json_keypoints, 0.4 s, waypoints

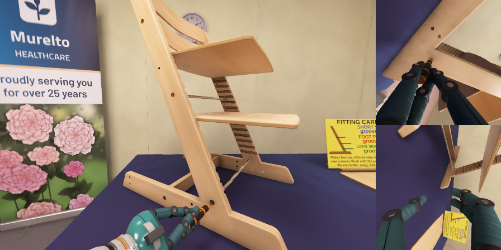R 484 -388 222, 83 25 -49, 47 15 87, 46, tips 0 -32 145, 12 31 147, -12 32 146. L 541 44 114, 83 -55 -5, 41 56 72, 0, tips 0 -11 148, 12 -36 158, -12 -12 156. Base. Head 5 7. Camera 200 9 363, 99 9 -13, 9 -100 0
{"right": {"points": [384.6, -418.5, 281.1, 468.8, -393.2, 193.0, 500.0, -383.1, 250.5], "thumb": [0.0, -31.9, 145.4], "index": [11.5, 31.3, 146.7], "middle": [-11.5, 31.6, 146.3]}, "left": {"points": [441.4, 110.1, 119.3, 545.4, 49.5, 120.7, 537.1, 38.3, 106.4], "thumb": [0.0, -11.0, 148.1], "index": [11.5, -36.3, 157.6], "middle": [-11.5, -12.4, 156.5]}, "base": [0.0, 0.0, 0.000], "head": [0.094, 0.127]}

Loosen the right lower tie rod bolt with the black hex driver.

{"right": {"points": [385.3, -418.7, 280.8, 469.5, -393.4, 192.7, 500.6, -383.3, 250.2], "thumb": [0.0, -31.6, 145.5], "index": [11.5, 31.1, 146.7], "middle": [-11.5, 31.3, 146.2]}, "left": {"points": [443.6, 109.4, 118.1, 552.4, 55.2, 128.3, 534.1, 30.3, 97.6], "thumb": [0.0, 6.0, 150.1], "index": [11.5, -51.6, 153.6], "middle": [-11.5, -26.0, 157.4]}, "base": [0.1, -0.1, 0.000], "head": [0.092, 0.127]}
